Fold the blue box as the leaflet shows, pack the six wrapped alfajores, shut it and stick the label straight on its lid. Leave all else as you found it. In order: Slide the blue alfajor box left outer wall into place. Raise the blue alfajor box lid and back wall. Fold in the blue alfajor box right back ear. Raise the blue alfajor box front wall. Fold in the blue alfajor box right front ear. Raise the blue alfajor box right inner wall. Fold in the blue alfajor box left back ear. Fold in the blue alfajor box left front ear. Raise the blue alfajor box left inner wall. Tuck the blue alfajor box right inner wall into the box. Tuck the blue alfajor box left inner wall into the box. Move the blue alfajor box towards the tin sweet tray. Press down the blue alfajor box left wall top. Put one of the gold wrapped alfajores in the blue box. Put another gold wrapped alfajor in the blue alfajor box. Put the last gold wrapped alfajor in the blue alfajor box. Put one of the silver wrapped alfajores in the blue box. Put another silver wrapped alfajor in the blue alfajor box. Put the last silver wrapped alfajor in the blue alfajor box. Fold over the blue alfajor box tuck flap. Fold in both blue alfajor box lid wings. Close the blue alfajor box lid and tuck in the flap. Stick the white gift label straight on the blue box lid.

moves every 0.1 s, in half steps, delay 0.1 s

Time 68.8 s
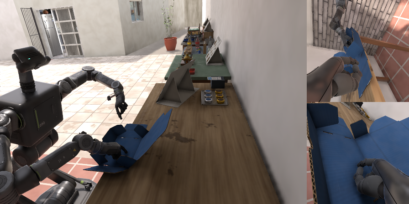C525 R441667444511599508584486553000t532577595i528610621m506540564r490537558l478537555e367625365 L444655540555578470526519595000t533422594i529390622m505460564r490462559l478462554e367601620

L503584505
L509566502
L521542494
L537516490
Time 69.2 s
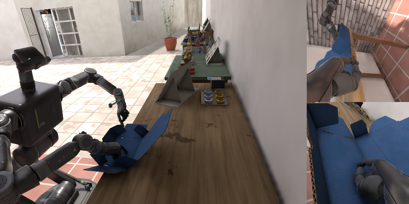C525 R441667444511599508584486553000t532577595i528610621m506540564r490537558l478537555e367625365 L445670542556577471525518595000t533422594i529390622m505460564r490462559l478462554e369605620

L536482487499500502500
L524454488498500507500
L512430484496502509500
L509416479493502512500
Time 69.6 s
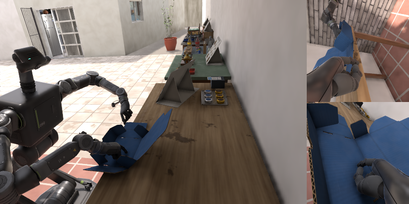C525 R441667444511599508584486553000t532577595i529610621m506540564r490537558l478537555e366625365 L450666540554579470525520595000t533422594i530390622m505460564r490462559l478462554e372610618

L510410466491502513500i498500499
Ri497469505 L507414455489502513500i497500499e526506489
L505422441489502513500
L504432429488502516500i498499500
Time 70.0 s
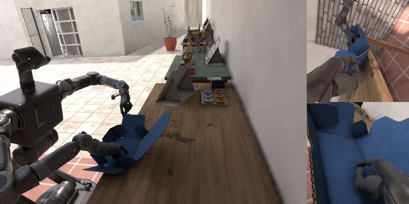C525 R441667444511599508584486553000t532577595i528610621m506540564r490537558l478537555e366625365 L451650533547581464525527593000t533422594i529391621m505460564r490462559l478462554e375611617

L502452419488502516500i498500500
L502466415489502513500i499499500
L502482413491504513500
L501488415491504513500e556528461
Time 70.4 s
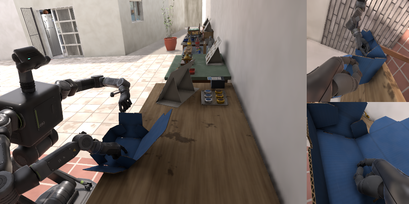C525 R441667444511599508584486553000t532577595i529610621m506540564r490537558l478537555e366624365 L451642518538582457523536590000t533422594i527392622m505460564r490462559l478462554e384616612

L497484447i500498499e532510479
L490470484497500503500i501498499e506492498
L485458506500500500500i501497499e494482508
L487450507502502501500
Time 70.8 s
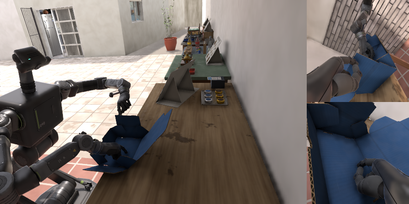C525 R441667444511599508584486553000t532577595i529610621m506540564r490537558l478537555e366625365 L450638510533582454523541588000t533422594i528391621m505460564r490462559l478462554e391619608

L503446495512504505500
L518442481522504507500i501499500
L532444465532506510500i501501500
L537448461534506512500
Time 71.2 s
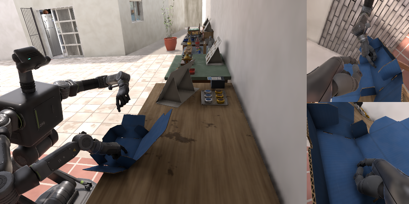C525 R441667444511599508584486553000t532577595i529610621m506540564r490537558l478537555e366625365 L451627509530587461524533591000t533422594i529388621m505460564r490462559l478462554e396616605

L527466470525504508500
hold
Ri496470505
hold
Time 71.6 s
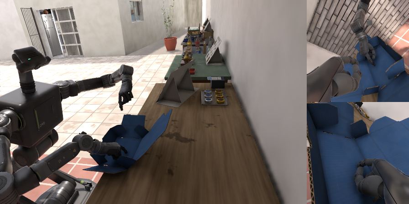C525 R441667444512599508583486553000t532577595i529610621m506540564r490537558l478537555e366625365 L455622505525593473525521595000t533422594i529390621m505460564r490462559l478462554e408612594

hold
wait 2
Lt500506508i499501501m500501504
Lt497528524i497502502m500500524r500500501
Lt491556531i496504503m500474552r500500502l501500502
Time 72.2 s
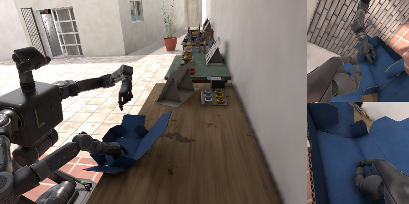C525 R441667444511599508584486553000t532577595i529610621m506540564r490537558l478537555e366625365 L455622505525593473525521595000t533425599i529390621m505461567r490462559l478462554e408612595

Lt486571522i496506504m501441554r500499505
Lt486560506i497503501m501443533l501499504
Lt490538496m501464508
Lm500482500r500499502
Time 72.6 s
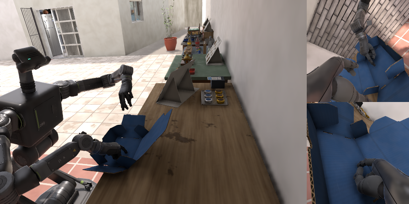C525 R441667444511599508584486553000t532577595i529610621m506540564r490537558l478537555e366625365 L455622505525593473525521595083t518500626i524397625m506407626r490461564l479462558e408612595

hold
Ll500499501
Lt500501500r500499501
Ri496471505 Lt500501500
hold
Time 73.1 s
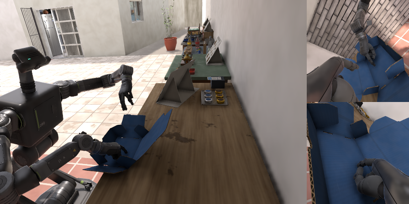C525 R441667444511599508584486553000t532577595i529610621m506540564r490537558l478537555e366625365 L455622505525593473525521595096t515512623i523399626m506394626r490460566l479461560e408612595

Li500498499
L501500496502500499500t500494502i500503500m500506500
L504500493t500489502i501508500m500511500
L508504483506502500500t500489501i501506499m500511500
L516508475509504502500t500489500i500504498m500511500
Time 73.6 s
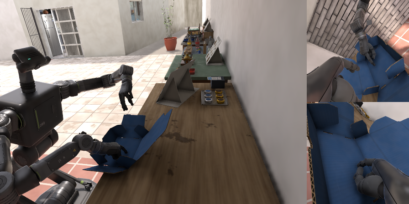C525 R441667444511599508583486553000t532577595i529610621m506540564r490537558l478537555e366625365 L456622504525593473525520595084t515504625i524406627m506402626r490460566l479461560e408612594

L522514465513506503500t500491500i500506499m500511500
L528516458515508502500t500490500i500510500m500512500
L529520453517508502500t500490500i500511500m500512500
L531522451517508502500t500491500i500511500m500512500e539484436
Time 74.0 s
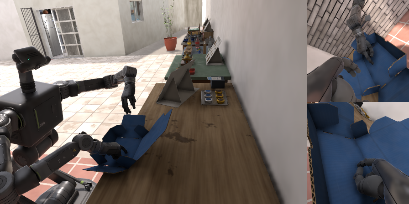C525 R441667444511599508583486553000t532577595i529610621m506540564r490537558l478537555e366625365 L460625498522596481529513595060t515492625i524416626m506417626r490460566l479461560e415611586

L531524453517506502500t500491500i500511500m500506500
L532524456515506502500t500491500i500505500m500506500
L528526464513504501500t500501500m500502500
L523526471508504500500t500491498i499507499m500509498r500500499l500500499
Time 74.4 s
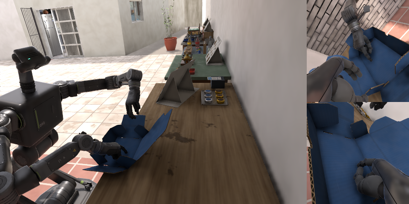C525 R441667444511599508583486553000t532577595i529610621m506540564r490537558l478537555e366625365 L466631490520598490533503594039t515481625i524426626m506427626r490460566l479461560e422609574

L518526481t500497500i500503500m500502500r499500500l500501500
L512528489502502499500t500491498i500504499m500504499l500500499
L509532494t500501500i501498500m500497500r500500501l501500500
L507534496t500501500
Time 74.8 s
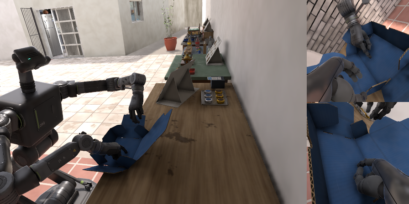C525 R441667444511599508583486553000t532577595i529610621m506540564r490537558l478537555e366625365 L470636487519598493535500594029t515475624i523431625m506431625r490460566l478461559e424610567

L506536498
L504534499
L503532497
L503528497
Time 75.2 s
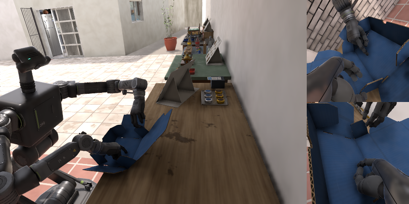C525 R441667444511599508583486553000t532577595i529610621m506540564r490537558l478537555e366625365 L471643486519598493535500594033t515477624i524429625m506429625r490460566l479461559e424613567

L503524497
L503520497
L503518497t500495500i500506500m500505500
L502512499t500491500i500510500m500510500
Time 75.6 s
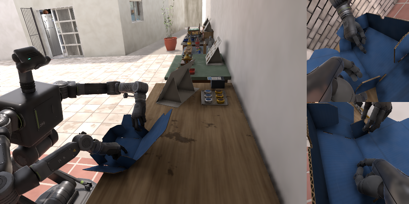C525 R441667444511599508583486553000t532577595i529610621m506540564r490537558l478537555e366625365 L472648486519598493535500594033t515477624i524429625m506429625r490460566l479461559e424616566

Lt501490498i499504499m500504499r500500499l500500499
L500500500t500500501i500501500m501500500r500501500l500500501
Lt500499501i500503501m500503501r500501500
Ri497472505 Li500503501m500503501r500500501l500500501
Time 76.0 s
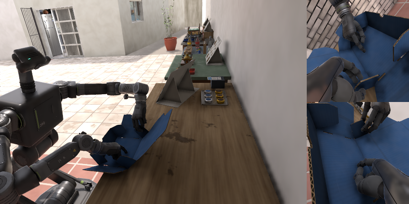C525 R441667444511599508583486553000t532577595i529610621m506540564r490537558l478537555e366625365 L472649486520598493535500594020t515470624i524435625m506434625r490460566l479461560e424617566

Lt500495500i500506500m500505500
Lt500494500i500507500m500505500
Lt499495500m500505500
Ri496472505 Lt500495500i500507500m500505500
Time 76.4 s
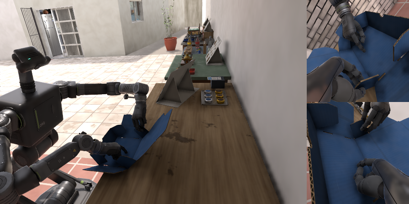C525 R441667444511599508583486553000t532577595i529610621m506540564r490537558l478537555e366625365 L472649486520598493535500594008t515465625i524442626m506441625r490460567l479461560e424617566

Lt500494500i500506500m500505500
Lt500494500m500505500
Lt500499499m500505500
Lt501482493i497511496m499506496r500500498l500500498
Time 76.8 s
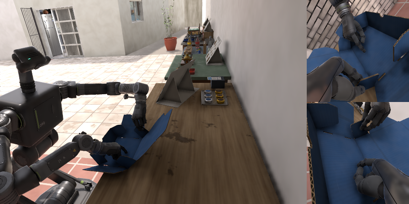C525 R441667444511599508583486553000t532577595i529610621m506540564r490537558l478537555e366625365 L472649486520598493535500594000t515462626i525447627m506446626r490460567l479461560e424616566

Lt504467484i495518492m499512492r500500497
Lt506458476i493522489m499516489r500500497l501500497
L499498498i495523488r500500497
Li497524488m498516490r500500497l501499497
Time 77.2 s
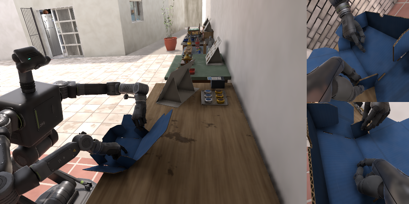C525 R441667444511599508583486553000t532577595i529610621m506540564r490537558l478537555e366625365 L472649486519598493535500594000t515460624i522448626m506448624r490460564l479461557e424617566

Li494523488r500500497
Lr500500497l500500498
Lt505460476r500500497l500500498
hold
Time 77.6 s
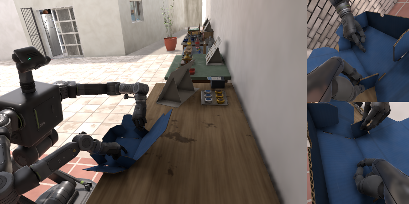C525 R441667444511599508583486553000t532577595i529610621m506540564r490537558l478537555e366625365 L472649486519598492535500594000t516460624i524448626m507448624r490460560l479460555e424617566

Lr500499498l500499498
hold
hold
Lm498515491r499499499l500499499
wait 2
Lr500499499l500500499
L494498500498498494500e496496516
L486500502496494485500
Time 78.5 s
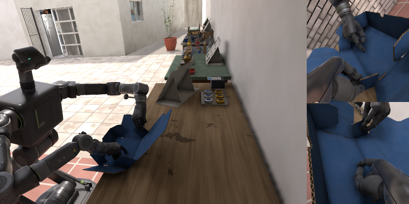C525 R441667444511599508583486553000t532577595i529610621m506540564r490537558l478537555e366625365 L472649486520598492535500594000t516460624i524448626m506448624r490458557l478458551e424617566

L476502502493490475500
Ri496472506 L468504502490488470500
L464506503489488466500
L466508503491490465500
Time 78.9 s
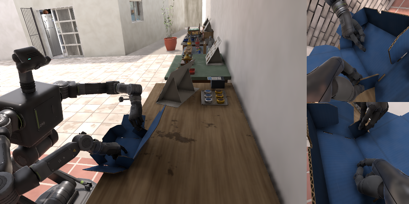C525 R441667444511599508583486553000t532577595i529610621m506540564r490537558l478537555e366625365 L469650486534594490529500596000t515460624i524448626m506448624r490458556l478458551e420618575

Ri496472505 L468510502491492465500
Ri496473505 L468512502491492465500
L469514502492494471500
Ri496473505 L475514500494496477500
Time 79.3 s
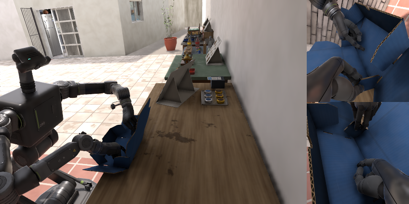C525 R441667444511599508583486553000t532577595i529610622m506540564r490537558l478537555e366625365 L464651487556582487522500597000t515460624i524448626m506448624r490458556l478458551e413621585

L484516500496498486500
L492520500498500494500
L496526501502502499500
L501536502502506501500e497504503
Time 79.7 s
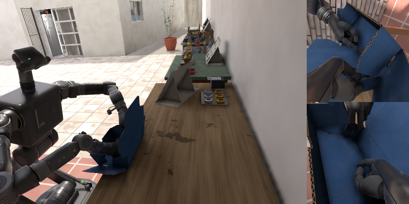C525 R441667444511599508583486553000t532577595i528610622m506540564r490537558l478537555e366625365 L461653487566574485521501598000t515460624i524449626m506448624r490458556l478458551e410624589

Ri497473504 L502538501
L507534502i493522489m499516491r500499500
L509532502504500507500
L509532502
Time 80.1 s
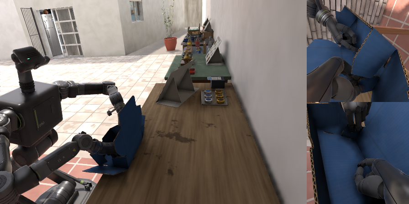C525 R440667444511599508584486553000t532577595i527611621m506540564r490537558l478537555e367625365 L460654487567572483524501597000t514460624i524449626m506449623r490458556l478458551e409624590

Ri498472505
R494526493
R497510505
R498492515i498471505
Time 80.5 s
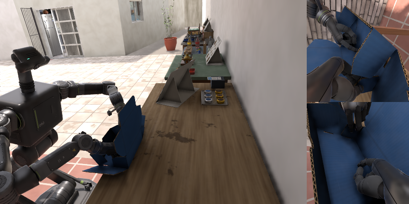C525 R440667444511599508584486553000t532577595i528611621m506540564r490537558l478537555e367625365 L460654487567572483524501597000t514460624i524449626m505449623r490457556l478458551e409624590

R498472517
R497454511493496506500i499477502e525466508
R495430503492488500500i500487501e514452498
R491412498492478494500t500501499i502512499
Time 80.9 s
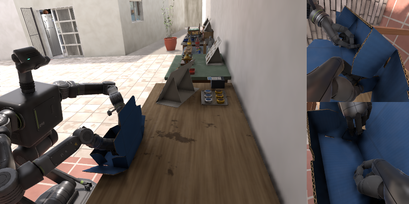C525 R440662446507600505584491554000t533577595i526584626m506540564r490537558l478537555e371622367 L460654487567572483524501597000t514460624i524449626m505449623r490457556l478458551e409624590

R482414496491468490500i502520498
R479426497491464488500i502519497
R473446501491462488500i501512497
R466468505491462488500i501509497
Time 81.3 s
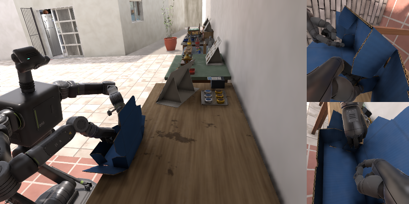C525 R437646446514599501572490569000t533578595i528601624m506540564r490537558l478537555e370613365 L460654487567572483524501597000t514460624i524449626m505449623r490457556l478458551e409624590

R455488518491462488500
R445496533490460486500
R438502547490462486500
R438506555492464486500
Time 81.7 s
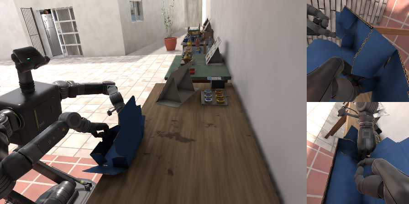C525 R428641449523597499551489585000t533578594i529609621m506540564r490537558l478537555e368611363 L460654487567572483524501597000t514460624i524449626m505449623r490457556l478458551e409624590

R451508556495468487500e518502512
R470516551497476490500e522506515
R493540543498484492500
R508566537498490494500
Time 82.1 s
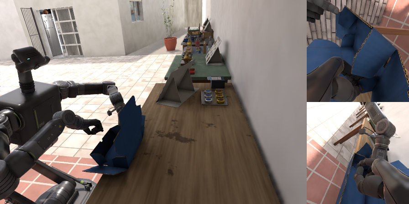C525 R418642460532595500530489595000t533578594i529609621m506540564r490537558l478537555e370612365 L460654487567572483524501597000t514460624i524449626m505449623r490457556l478458551e409624590

R515574525499494496500
R519560516499498496500
R520530505
R524504498
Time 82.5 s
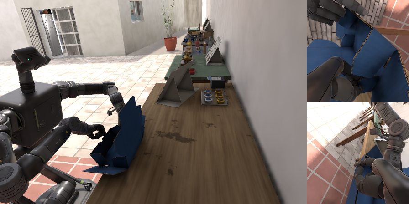C525 R420655466536593501525490596000t533578594i529609621m506540564r490537558l478537555e374619368 L460654487567572483524501597000t514460624i524449626m505449623r490457556l478458551e409624590

R527488493
R529486492
R527488493i499500501
R525492493
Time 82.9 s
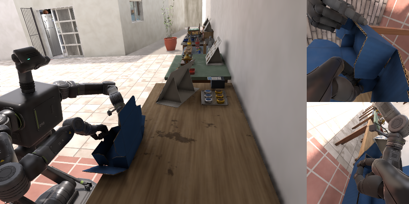C525 R424654465536593500525490596000t533578594i529609621m506540564r490537558l478537555e375619369 L460654487567572483524501597000t514460624i524449626m505449623r490457556l478458551e409624590

R525494493i499500500
R523496494i499501500
R517498495
Ri498501500
